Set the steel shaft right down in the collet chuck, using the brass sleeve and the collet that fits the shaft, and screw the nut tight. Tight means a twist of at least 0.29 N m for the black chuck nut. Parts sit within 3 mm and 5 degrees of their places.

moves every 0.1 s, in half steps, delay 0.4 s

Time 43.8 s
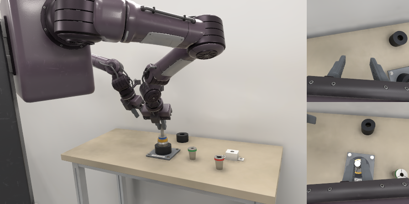C512 R504583511517581556596500471013e532495414 L481580556536586536571500430056e388489551

hold
hold
R499500496500500500514 L504498495500490500521
L508500492498476501500
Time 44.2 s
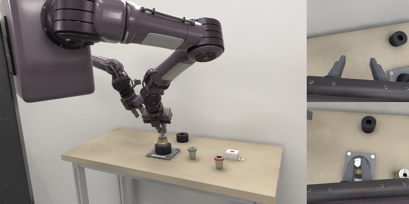C512 R504585511517581556596500471013e532496414 L481580556536586536571500430056e388489551

L516500486495458505500
L523500484492442506500e616518501
L528500481490432506500e628514494
L531500478489426503500e634502481
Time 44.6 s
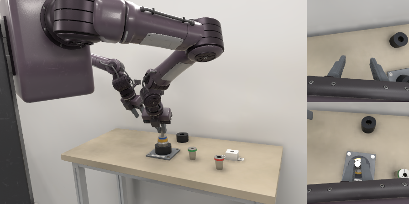C512 R504585511517581556596500470013e532496414 L481580555532587538577500436056e393490552

R498498499 L529502477489424503500e630482474
L527502477489426503500e621462468
L529502479490426499500e606462461
R499494496 L533502480490424497500e591470457
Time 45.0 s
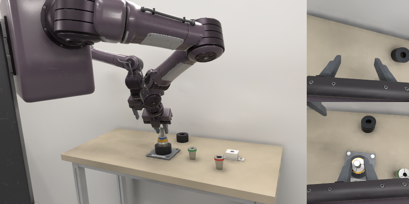C512 R504586511517581556596500471027e532496414 L488581552509591541598499480077e418492551

R499476496 L535504479488426497500e584470453
R502458494e501494496 L535506479489426495500e574476452
R517450476498506499500e515482477 L536506481492426492500e560486457
R534454453498514501500e519472462 L538506484492428492500e548506462
